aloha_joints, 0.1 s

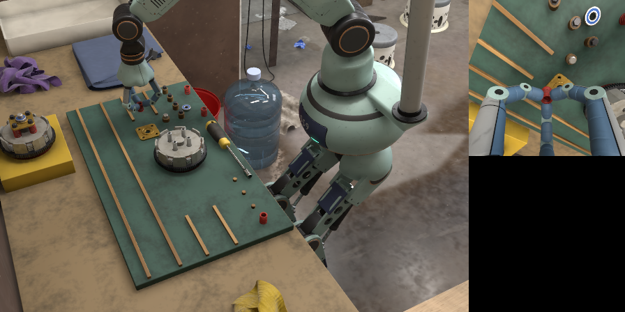R joints 17 32 89 4 50 -118, 506 -158 84, 0 0 -100, -15 99 0, 13, tips 0 -15 131, 12 7 131, -13 7 131. Torso joints 228. Base. Camera 785 989 940, -33 -67 -67, -90 44 0
[0.293, 0.553, 1.553, 0.062, 0.872, -2.052, 0.09, 0.000, -0.015, 0.131, 0.012, 0.007, 0.131, -0.013, 0.007, 0.131, 0.228, 0.000, 0.000, 0.000]

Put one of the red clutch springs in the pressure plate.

[0.250, 0.488, 1.581, 0.052, 0.907, -2.010, 0.00, 0.000, -0.011, 0.129, 0.006, 0.003, 0.127, -0.007, 0.004, 0.128, 0.228, 0.000, 0.000, 0.000]
